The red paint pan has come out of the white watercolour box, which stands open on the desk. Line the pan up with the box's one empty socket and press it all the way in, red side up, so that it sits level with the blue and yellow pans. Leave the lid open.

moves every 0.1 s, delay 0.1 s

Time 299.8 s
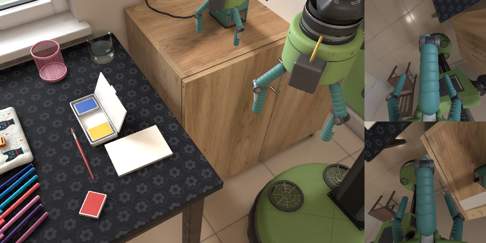C551 R524642440500600500449500586102e566595495 L541600339500600500449500586102e601578333

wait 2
R499501501499501500500
R497502503498503501500
R495503505497505501500
R494504507496507502500
R492506508495509502500
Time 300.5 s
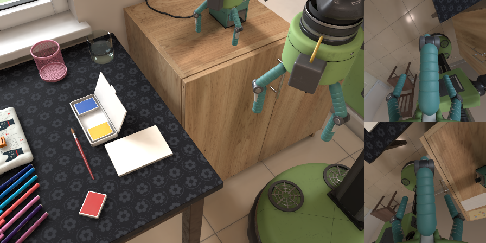C551 R523642441499600498451501587102e566596496 L541600339500600500449500586102e601578333

R490508508493511503500
R488510507492513502500
R486512506491514502500e501525512
R485514503491514502500e498529511
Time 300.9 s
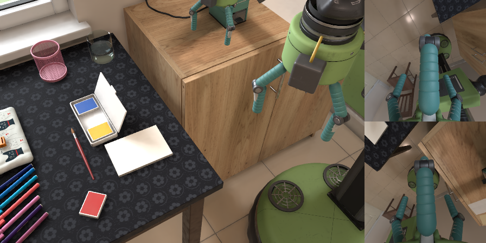C551 R520645443496600491462507592102e567602500 L541600339500600500449500586102e601578333

R484515500490513502500e496533510
R483516496490513502500e493534507
R481517491490513502500e489535504
R480517485490512501500e485533500
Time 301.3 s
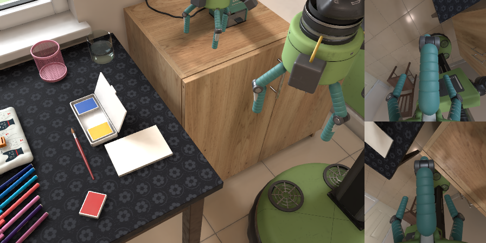C551 R514650444492598480478518596102e566613503 L541600339500600500449500586102e601578333

R480516479490511501500e481531496
R480513474491509502500e480528494
R480510470492508502500e477524490
R480507466494506503500
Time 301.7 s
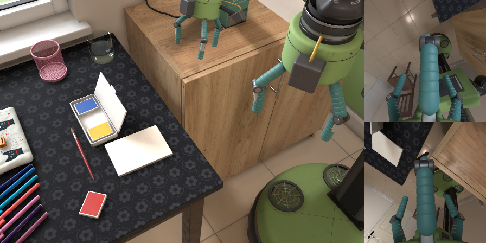C551 R507655437487594470491529595102e560624502 L541600339500600500449500586102e601578333

R481504464495506503500
R482501462496505504500e475510482 Le499500500
R484497463496504505500e478504482
R484494463497503506500e478498480
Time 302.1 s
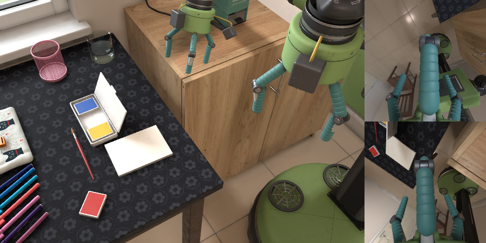C551 R501657425482592465497535594102e551631497 L541600339500600500449500586102e601578333

R486491463498503506500e477495480 Le501498498
R488491467499503506500e481494480
R489490472500502506500e484491482
R491489476500502506500e487490485
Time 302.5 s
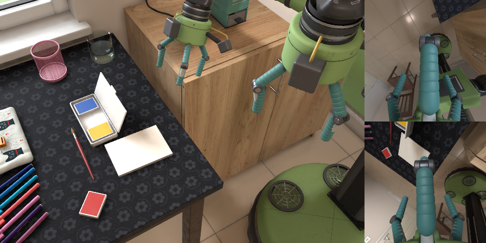C551 R496655413475590463498537593102e544630490 L541600339500600500449500586102e602577332

R492489480500502506500e489491487
R494491484500502505500e493491491
R496493488501501504500
R497495492
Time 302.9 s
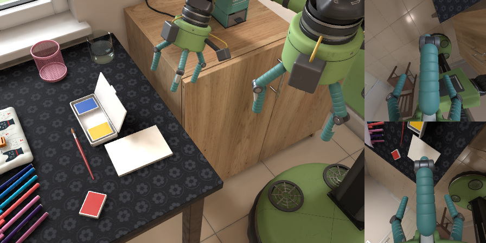C551 R493651405468588464497537593102e540627485 L541600339500600500449500586102e601578333

hold
R499499498
hold
hold
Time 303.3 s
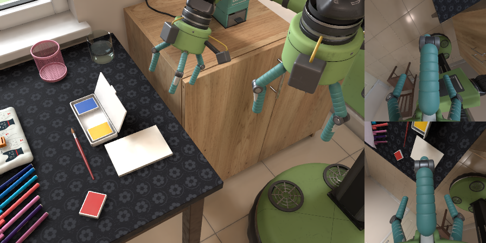C551 R493650403466587465497536593102e538625483 L541600339500600500449500586102e601578333

hold
R491503490499501501460
R481506478499502502460
R470511465499503502460
R464514458499503502460e477497462
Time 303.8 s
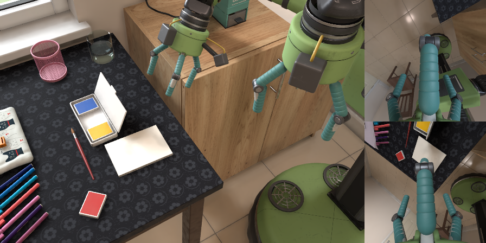C551 R490651400465587465497537593087e537625480 L541600339500600500449500586102e601578333

R461516456499504503460
R460518456499504504465
R460519456499504504500
R461521456499504504500
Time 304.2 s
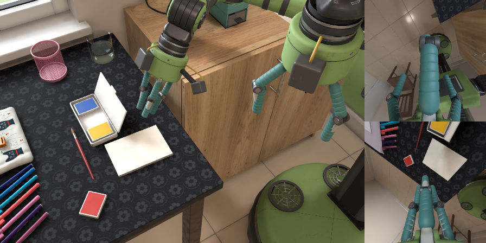C551 R478656386461586465500538593015e529625466 L541600339500600500449500586102e601578333

R461523456498504504500
R462525456498504504500
R462527458498504504500
R464530459499504504500
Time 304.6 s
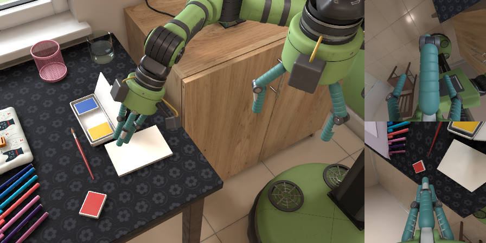C551 R464664370457584466503539592014e524628449 L541600339500600500449500586102e601578333

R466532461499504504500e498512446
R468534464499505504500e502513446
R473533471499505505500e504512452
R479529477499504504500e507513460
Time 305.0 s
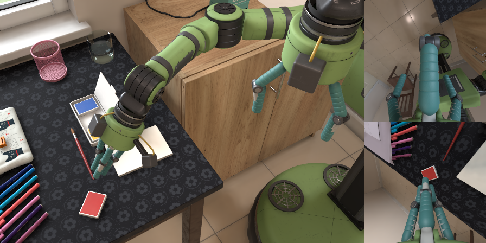C551 R453674356452582467506540591014e523632430 L541600339500600500449500586102e601578333

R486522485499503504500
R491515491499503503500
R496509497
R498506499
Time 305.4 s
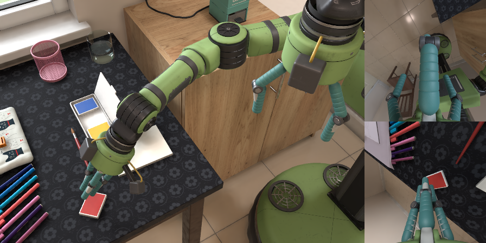C551 R447683350448579469509541591014e525636419 L541600339500600500449500586102e601578333

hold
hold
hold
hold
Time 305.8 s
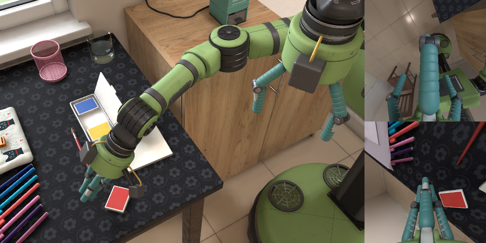C551 R447684350447579469509542590014e525637418 L541600339500600500449500586102e601578333

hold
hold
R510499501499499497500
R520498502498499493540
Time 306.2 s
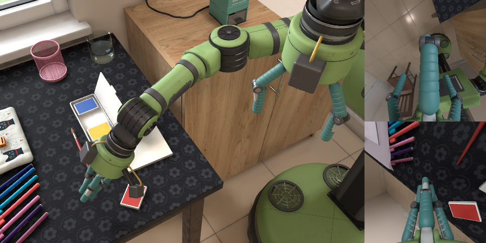C551 R447684350447579469509542590014e525637418 L541600339500600500449500586102e601578333

R527497502497498488540
R529497503496497484540
R530499502495496482540
R531501501494496481521
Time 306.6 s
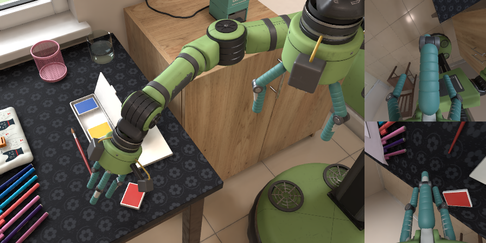C551 R454684350457583466512543589051e524636423 L541600339500600500449500586102e601578333

R531503502494497481500
R530504501494497482500
R524505502495497485500
R517505500495497488500
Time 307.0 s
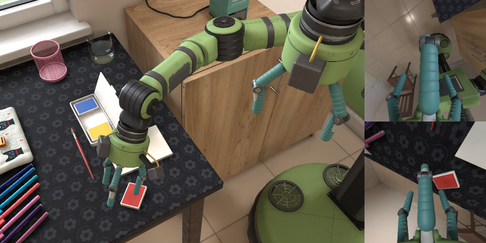C551 R465684351477588459519546587072e523637428 L541600339500600500449500586102e601578333

R509505500497498492500
R504504500
hold
R500501500
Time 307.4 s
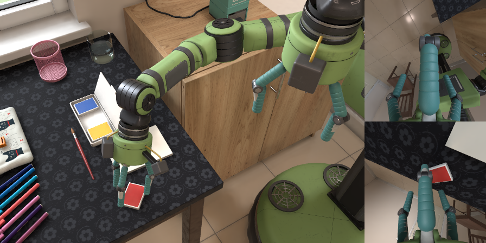C551 R469686351488588455522547586072e523639428 L541600339500600500449500586102e601578333

hold
hold
hold
R501504498
R502508497500501500500
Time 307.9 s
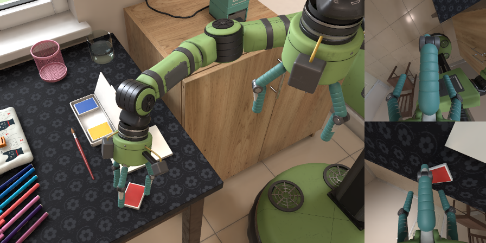C551 R469686351489588455522547586072e524639428 L541600339500600500449500586102e601578333

R502511497
R501512498
R500511499
R500510500
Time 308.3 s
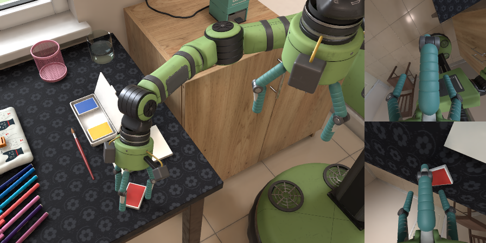C551 R470690350488588455522547585072e524641428 L541600339500600500449500586102e601578333

R500506500
R500503500
hold
R500500500500500501480
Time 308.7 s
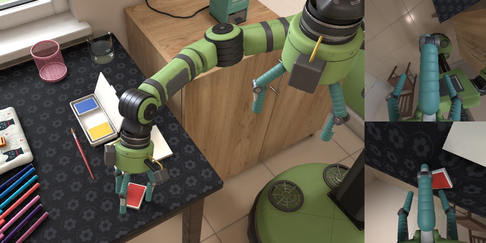C551 R470692350488588455522547585072e524642428 L541600339500600500449500586102e601578333

hold
R500500500500500500500
hold
hold
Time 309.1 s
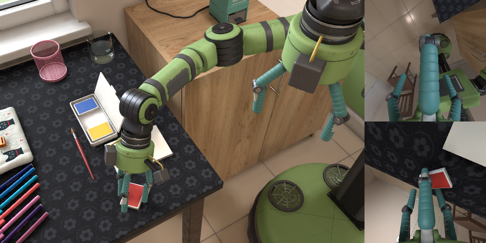C551 R470692350488588455522547585054e524642428 L541600339500600500449500586102e601578333

hold
R500494501
R499486503
R494475511500503500500
R489468520500507500500e497482515
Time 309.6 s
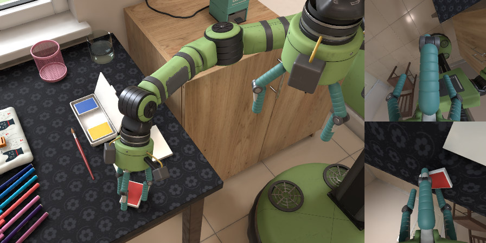C551 R470689351488588455522547585054e524642428 L541600339500600500449500586102e601578333

R483467533500512500500e497481524
R478470542500515500500e499484529
R474477550500517500500e500488531
R472482553500517500500
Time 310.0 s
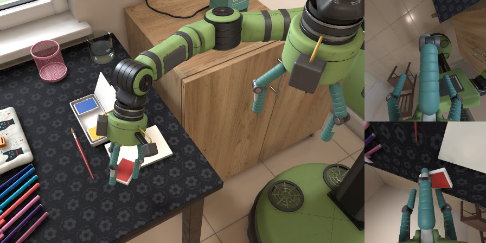C551 R463678362481588457534547581054e523636435 L541600339500600500449500586102e601578333

R471488554500518500500
R471492554499518500500
R470496555500518500500
R469499556500518500500
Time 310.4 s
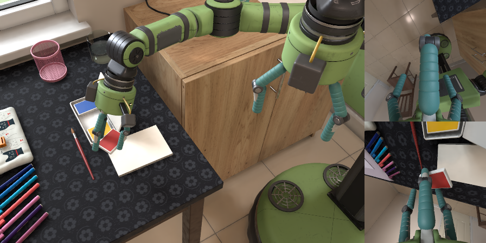C551 R453674380473588461550548572054e523633445 L541600339500600500449500586102e601578333

R469503555500518500500
R469507553500517500500
R471512549500517500500
R473516543500517500500
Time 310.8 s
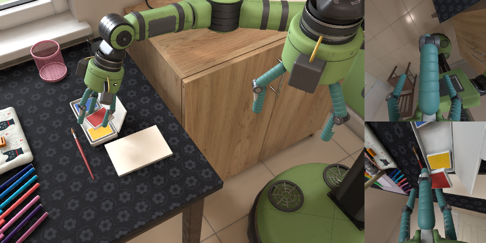C551 R442675399466588467565547560054e524633449 L541600339500600500449500586102e601578333

R477519533500515501500
R483520522500512501500
R489518511500508501500
R494515504
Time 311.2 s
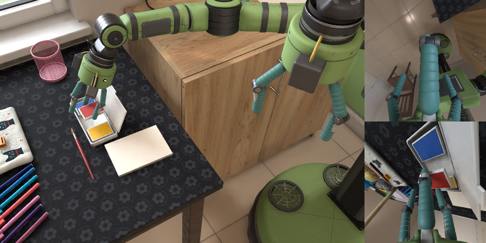C551 R435682410460588473574548548054e523635448 L541600339500600500449500586102e601578333

R498509501
R499505500
R500503500
hold
